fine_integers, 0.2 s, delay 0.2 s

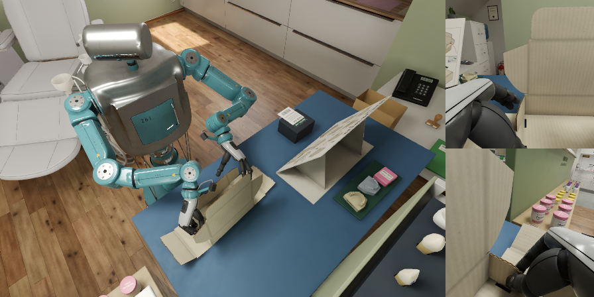R 672 -109 36, 52 14 -84, 22 -97 -3, 0, tips 17 39 124, 17 51 125, 6 45 63. L 580 96 82, 41 -52 -75, -87 -48 -14, 96, tips 15 12 123, 21 -106 124, 4 -107 125. Base. Camera 1011 -197 898, -54 33 -77, 58 81 -6
67229,-10865,3575,-29158,-3202,-8441,0,1680,3936,12424,1687,5053,12534,627,4476,6266,57987,9630,8221,23126,-14554,9788,9600,1487,1229,12297,2127,-10622,12398,396,-10680,12487,0,0,0

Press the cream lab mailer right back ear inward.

67252,-10932,2709,-29245,-3234,-8202,0,1879,7237,10724,2185,2534,11231,628,4477,6263,58717,11522,7701,20495,-16709,8875,9546,1508,1233,12318,2087,-10678,12387,368,-10663,12484,2,-2,-2
